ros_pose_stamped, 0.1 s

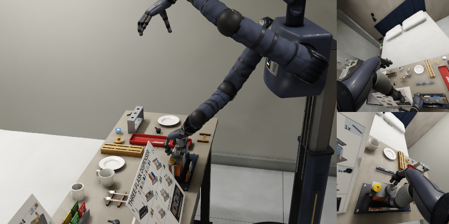R 531 -11 143, 0 0 -100, 76 -65 0, 42, tips 13 18 124, 24 75 125, 6 74 125, -10 40 59, -22 41 54. L 591 -109 676, 0 0 -100, -100 0 0, 96, tips 15 12 123, 21 -106 124, 4 -106 125, -13 -107 122, -28 -104 102. Base. Camera 755 1642 1183, -11 -89 -45, -99 13 -2
right_pose: {position: {x: 0.5309, y: -0.0113, z: 0.1431}, orientation: {x: -0.907, y: -0.421, z: -0.001, w: 0.000}}
right_gripper: {position: 0.0419}
right_thumb: {thumb_x: 0.0134, thumb_y: 0.0178, thumb_z: 0.1241}
right_index: {index_x: 0.0241, index_y: 0.0754, index_z: 0.1255}
right_middle: {middle_x: 0.0061, middle_y: 0.0739, middle_z: 0.1246}
right_ring: {ring_x: -0.0099, ring_y: 0.0405, ring_z: 0.0593}
right_little: {little_x: -0.0221, little_y: 0.0413, little_z: 0.0537}
left_pose: {position: {x: 0.5909, y: -0.1089, z: 0.6760}, orientation: {x: 0.707, y: -0.707, z: 0.000, w: 0.000}}
left_gripper: {position: 0.0960}
left_thumb: {thumb_x: 0.0150, thumb_y: 0.0120, thumb_z: 0.1231}
left_index: {index_x: 0.0211, index_y: -0.1057, index_z: 0.1242}
left_middle: {middle_x: 0.0040, middle_y: -0.1062, middle_z: 0.1253}
left_ring: {ring_x: -0.0126, ring_y: -0.1069, ring_z: 0.1215}
left_little: {little_x: -0.0282, little_y: -0.1044, little_z: 0.1022}
base: {forward: 0.0000, left: 0.0000, turn_left: 0.000}

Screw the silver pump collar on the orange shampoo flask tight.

right_pose: {position: {x: 0.5305, y: -0.0114, z: 0.1425}, orientation: {x: -0.907, y: -0.422, z: 0.000, w: 0.001}}
right_gripper: {position: 0.0423}
right_thumb: {thumb_x: 0.0153, thumb_y: 0.0177, thumb_z: 0.1245}
right_index: {index_x: 0.0240, index_y: 0.0757, index_z: 0.1254}
right_middle: {middle_x: 0.0063, middle_y: 0.0754, middle_z: 0.1249}
right_ring: {ring_x: -0.0100, ring_y: 0.0407, ring_z: 0.0623}
right_little: {little_x: -0.0211, little_y: 0.0393, little_z: 0.0587}
left_pose: {position: {x: 0.5909, y: -0.1092, z: 0.6758}, orientation: {x: 0.707, y: -0.707, z: 0.000, w: -0.001}}
